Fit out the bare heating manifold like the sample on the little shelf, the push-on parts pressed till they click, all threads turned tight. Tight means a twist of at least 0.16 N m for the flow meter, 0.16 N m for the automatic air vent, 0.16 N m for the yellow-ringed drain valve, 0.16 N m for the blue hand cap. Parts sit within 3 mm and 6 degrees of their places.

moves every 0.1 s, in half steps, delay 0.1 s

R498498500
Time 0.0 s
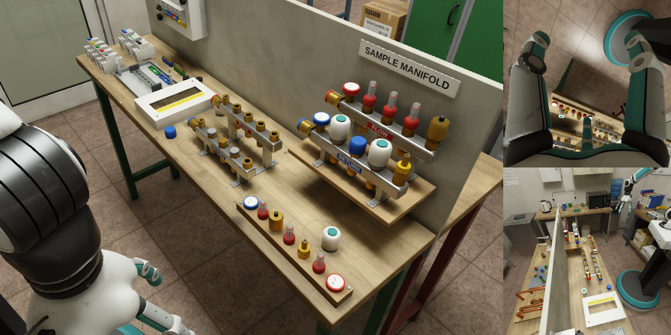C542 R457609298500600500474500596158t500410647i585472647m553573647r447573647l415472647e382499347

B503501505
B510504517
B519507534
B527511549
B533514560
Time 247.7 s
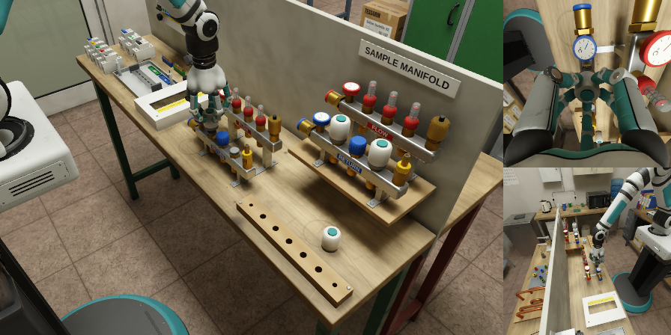C542 R468652473500600500593500463034t500475645i523492645m515520646r485521645l476493645e418512428

R501500498
R499510497
R499522497
R499528497l538509471
R499528497
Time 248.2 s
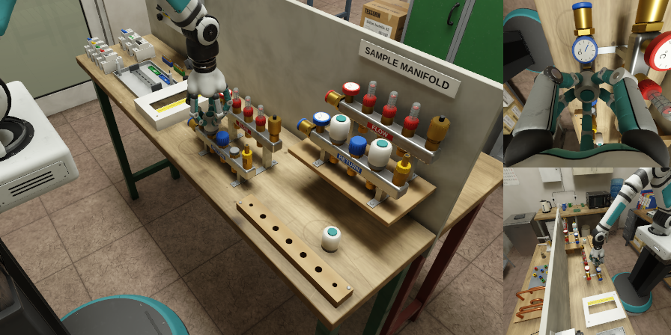C542 R468655473500600500593500463035t500475645i523492645m515521646r485521645l476493645e419514429

R499526497
R500524496i464512472m476468471r523468472l537511472
R500526496
hold
hold
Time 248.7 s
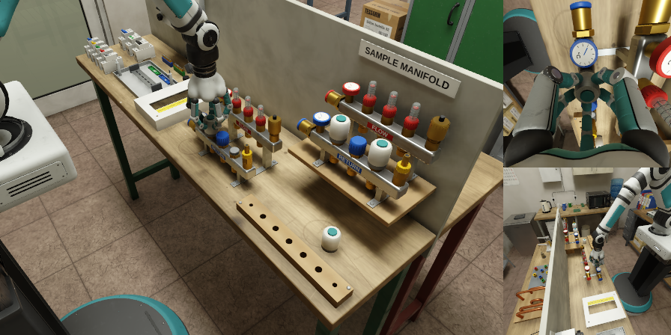C542 R468658474500600500593500463034t500475645i523493645m515520645r485520645l476493645e421516431

R500512494
R500502494
R500496494
R500492494
hold
hold
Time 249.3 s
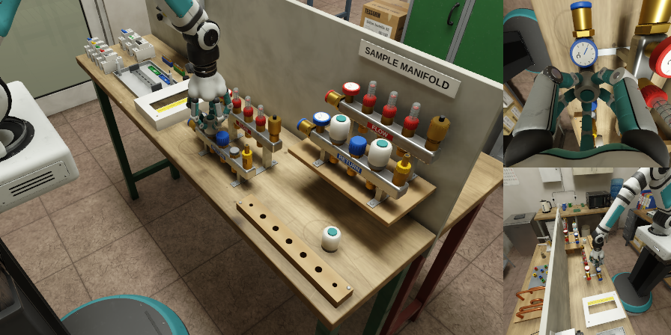C542 R468657473500600500593500463034t500475645i523492645m515520645r485520645l476493645e421516430

Rt500515493i479507489m487482489r513482489l521506489
R500492496500502500500t500501500i499500500m500499500r500499500l501500500
Rt500499500i500500499m500501500r499500500l499500500
R500494496500502500500i500500499r500500499
Rt500500499m499500499r500500499l500500499
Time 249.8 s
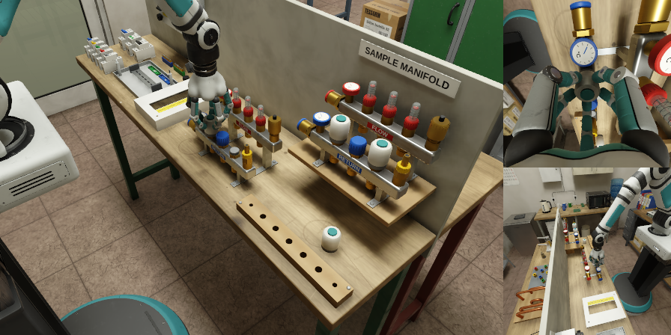C542 R468657473500600500592500462039t500473646i526491646m517522646r484522646l474492646e420515430

R500492496500502500500t500500499i499500499m499500499l500500499
R500476496t500497499i502500499m501503499r498503500l497499499
R500460496i502500499l497499500
R502452488i502500499r498502500
R510454478t500498501i503499501m501502501r499502501l497499501
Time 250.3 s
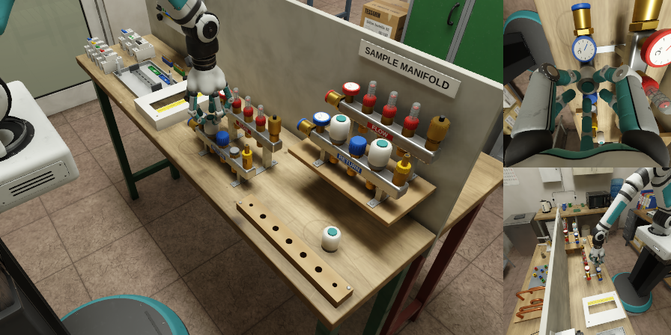C542 R468651473500600500592500461044t500470645i528491645m518524645r482524645l472492645e418513428

R523466455503504499500t500498501i503499501m501502501r499502501l497499501
R537478430503506497500t500498501r499502501
R547486413505506498500i502499501l498499501
R554492407505506498500m501501500
R558498406503506497500
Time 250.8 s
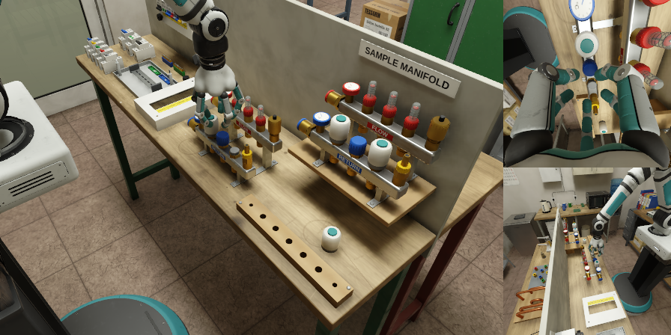C542 R477645457501600503590500457049t500467646i531490646m519526646r481526646l469490646e417508419

R558504408503506497500t500499500
R559506411505506498500r500501500
R561508412505508498500
R562512412503506497500
R562514412504506495500
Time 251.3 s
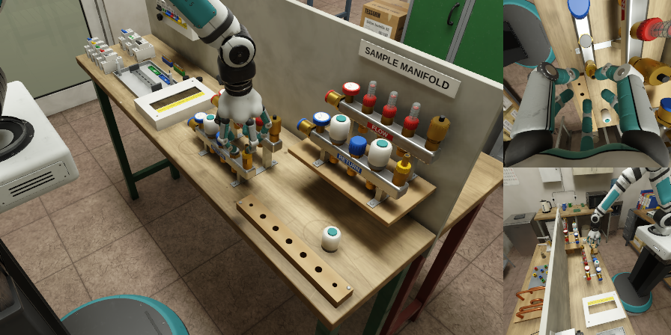C542 R493646434503600508588501452051t500467646i531490646m520527646r481527646l468490647e424509408

R564516415506506496500
R563518417505508498500
R565522417505508498500
R566522420503506497500
R567524423503506497500
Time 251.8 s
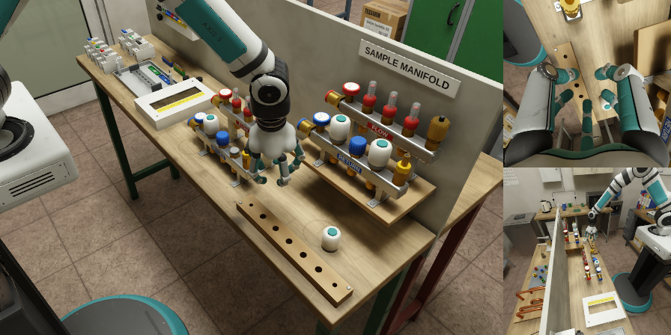C542 R511652412506599512585501447051t500467646i531490646m520527646r481527646l468490647e435516398

R566528424505506498500
R568532425506508496500
R570534428506508496500
R567538435505506498500
R561540446503504497500
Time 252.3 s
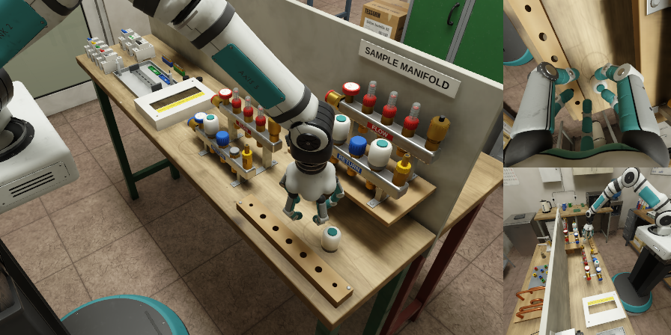C542 R528659394509598516581503442051t500467646i531490646m520527646r481527646l468490647e448529388

R545538465
R528532483501502498500
R510522495
R502510501
R497502503
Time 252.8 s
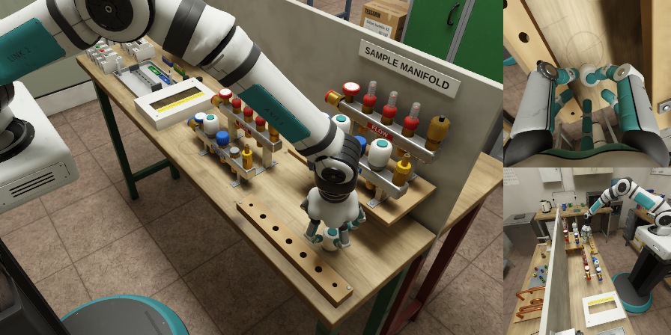C542 R540669386510598518580503440051t500467646i531490646m520527646r481527646l468490647e456542383

hold
hold
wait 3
R497496503
hold
hold
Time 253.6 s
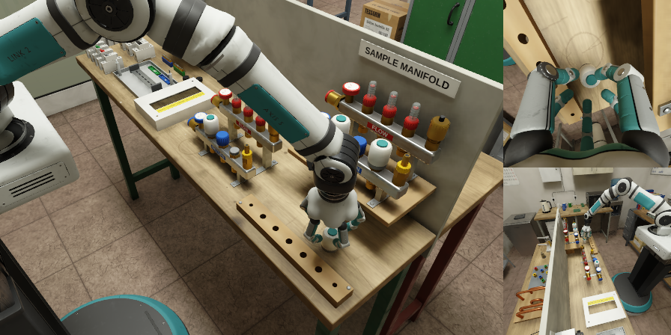C542 R539669387510598518580503440051t500467646i531490646m520527646r481527646l468490647e456542383

hold
R503510503
R509522510
R508532512
R507534511
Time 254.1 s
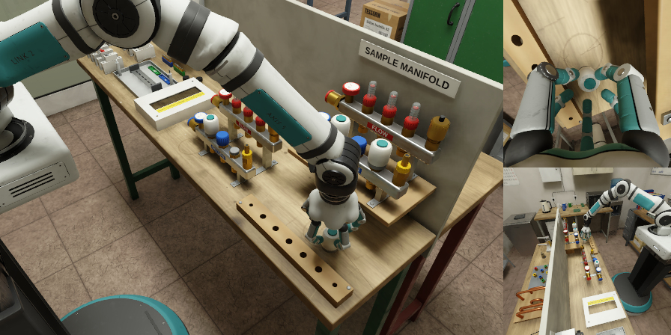C542 R541673388510598518580503440051t500467646i531490646m520527646r481527646l468490647e457544384

R502530507
R499518504
hold
hold
hold
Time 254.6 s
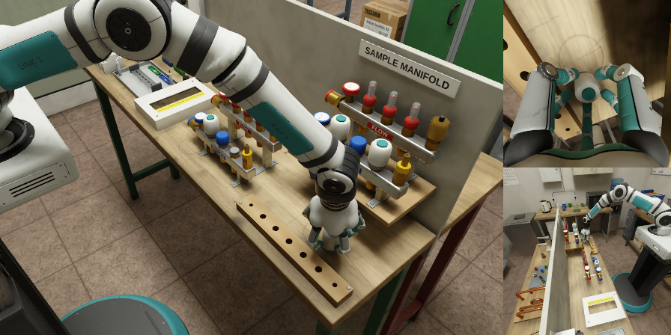C542 R542678389510598518580503440051t500467646i531490646m520527646r481527646l468490647e459549384

R497498501t500503500i497501500m498498500r502497500l504501500
Rt500506500i494502500m496495500r503496500l505501500
R498498499501498498500t500509500i496502500m494492500l505501500
Rt500504500i496502500m497496500r503496500l505502500
R497498501498498499500t500504500i495502500m497496500r503496500l505502500
R497494501498498499500t500501500i497501500m499499500r500499500l501500500
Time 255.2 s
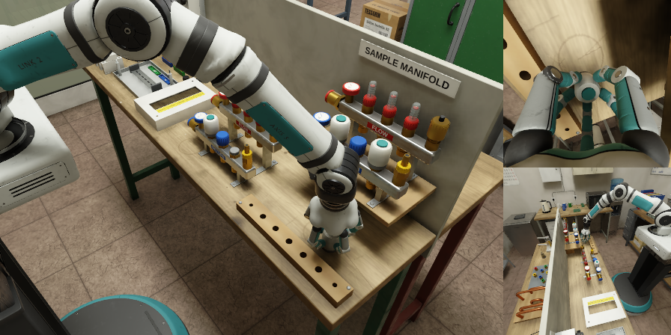C542 R542678389510598518581503441039t500473647i527491647m516522647r483524647l473491647e459549384

R494478498t500512495i485505492m490486492r509487492l516505492
R492460493t500522488i471509482m481474481r518475482l530510481
R485446501t500525485i468510477m479471476r521472477l534511476
R472440513499500502500t500523486i470509480m481473478r519473479l532511478
R457438535t500522487i471509481m482473479r519474480l531511479
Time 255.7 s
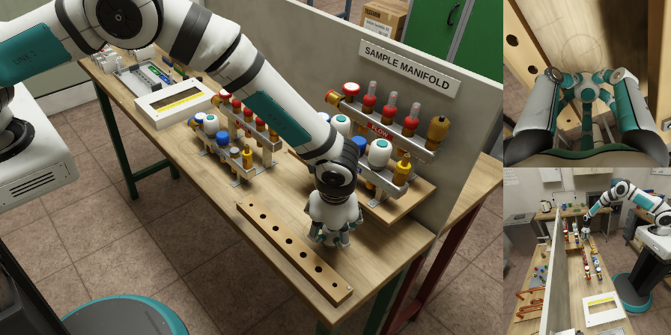C542 R540672389511598518581502442035t500475646i524493645m514521646r485522646l475492646e457543384

R446436554497502501500t500523486i470509480m481472478r520473479l532512478
R437438566t500524485i468509479m480471477r520472477l534512476
R436440570
R435444572499502502500
R434446574t500525485i468509478m480470476r521471477l534512475
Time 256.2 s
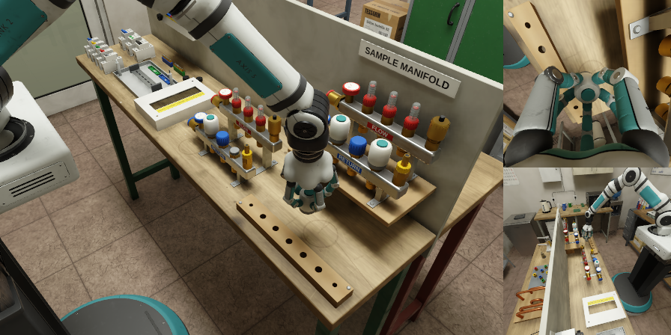C542 R527656402510598516581501441034t500476645i524493645m514521646r485522646l475492646e445525392

R434448576499502502500
R434452576499504502500i467509478r521470476l535513475
R434456576
R431458577499502502500
R430462579499502502500
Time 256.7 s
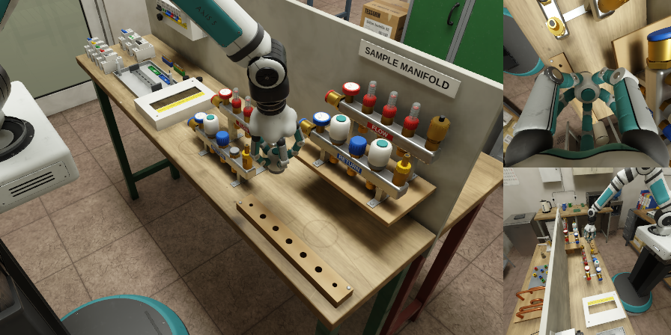C542 R509643423510598515579501438034t500476645i524493645m514521646r485522646l476492646e430512401

R430470581499502502500
R430484579499502502500
R433500577499502502500
R444524565499502502500
R458546549
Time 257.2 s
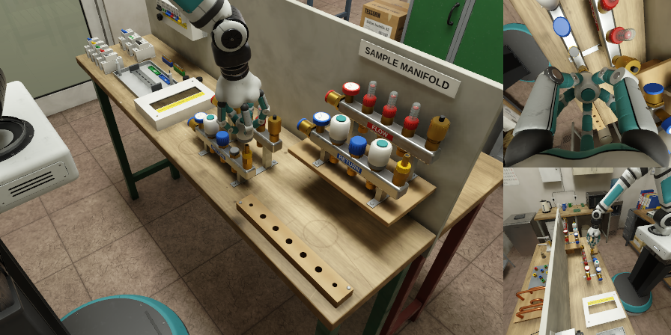C542 R491638444509599513578501437034t500476645i524493645m514521646r485522646l476492646e417505408

R473558526
R488554510
R496538500
R499520497
hold
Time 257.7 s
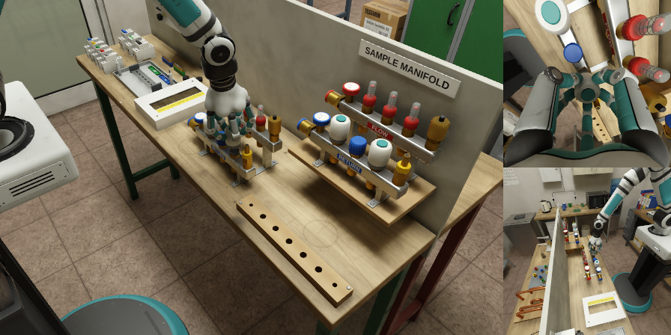C542 R485651451509599513577501436034t500476645i524493645m514521646r485522646l476492646e422509414

hold
hold
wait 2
R501498496l534514475
hold
hold
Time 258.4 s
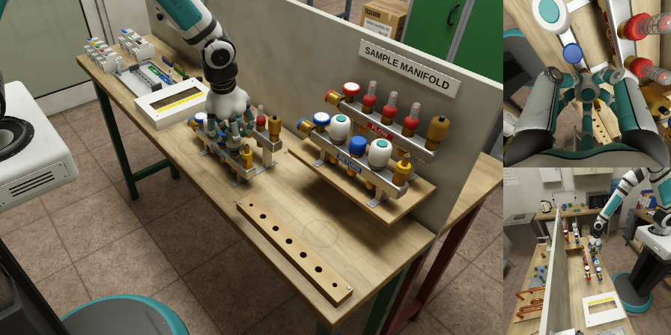C542 R485652451509599513577501436034t500476645i524493645m514521646r485522646l476492646e423510414

R499498497
hold
R499500497
R499510497
R500522500
R500528500
R501528498
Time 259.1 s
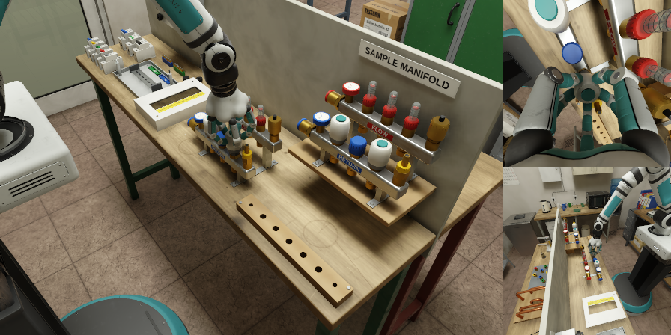C542 R485654451509599513577501436034t500476645i524493645m514521646r485522646l475492646e425511415

R499526497
R500526496
Rt500525484i466511476m478470474l535512474
R500524496t500526484r521470475l536512474
Rt500527483i464511474m477469473r522469474l537512473
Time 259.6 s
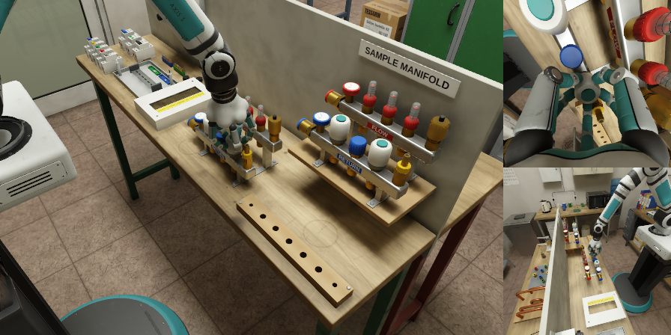C542 R485658452509599514577501436034t500476645i524493645m515520645r485521645l476492646e427513417

Rt500528483i464511473m477468472r522468473l537513472
R500522496
R500512496
R500502496
R500496496
R500492494
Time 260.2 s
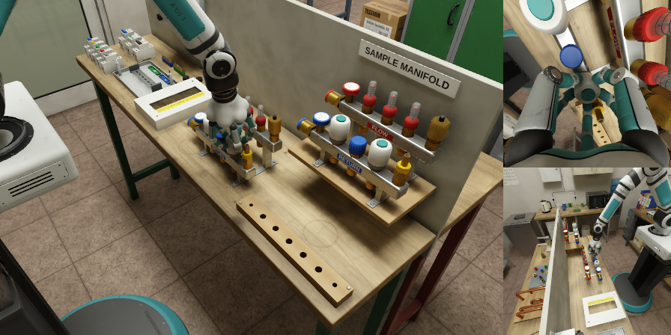C542 R485658452509599513577502436034t500476645i524493645m515520645r485521645l476492646e427513416

hold
R500492496
hold
Rt500528482i463511473m477468471r523468472l538513471
R500492494500502500500t500522488i471509481m481474480r518474481l530510480
Rt500508497i489503495m493490495r507490495l511504495
R500492496500502500500t500499500i500501500m499500500r499500500l500500501
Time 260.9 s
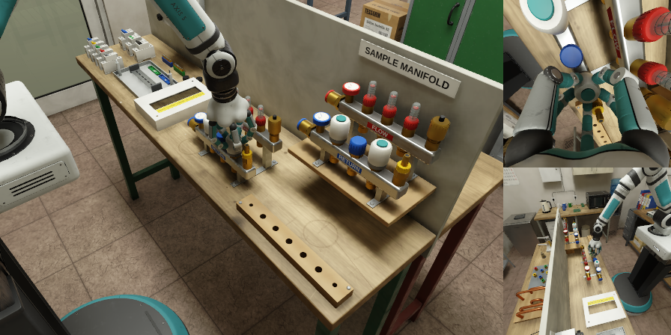C542 R485658451508599513577502436034t500475645i524493645m515520645r485521645l476491646e426513416

Ri500501500m500501500l499500500
R500494496500502500500t500500499i500500499r500500499
R500496496500504500500t500500499m500500499r500500499l500500499
R500494496t500498499i501500499m501502499r499502500l498500499
R498476495t500497499i502500499m502503499r497503500l496499499
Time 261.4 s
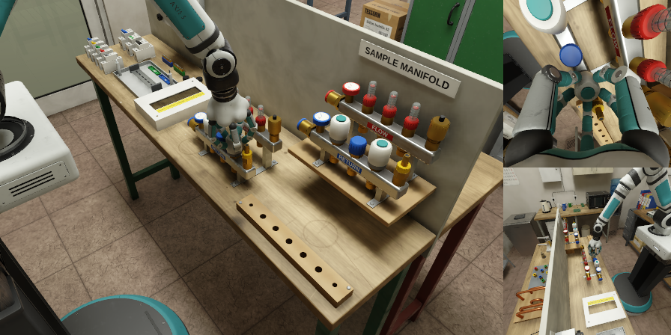C542 R485657451509599513576502435039t500472646i527491646m516522646r484523646l474491647e426512416

R493456491i502500499r498503500l497499499
R483432483497500501500m502503500l497499500
R469418474494500504500t500498501i502499501m502502501r499501501
R456412464489500507500i502499501m501502501r499501501l498500501
R444416456488500510500t500498501i502499501r499501501
